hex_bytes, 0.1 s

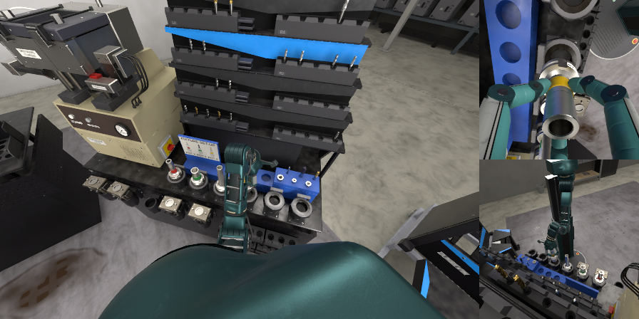R 35 613 374, 0 100 0, -59 0 -81, 25, tips 0 -20 152, 19 11 153, -18 10 152. Base. Head -35 52. Camera 835, 0 79 61, 100 0 0

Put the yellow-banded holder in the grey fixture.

80A80482C800800800EDA800800800800800800800800800800800800800800
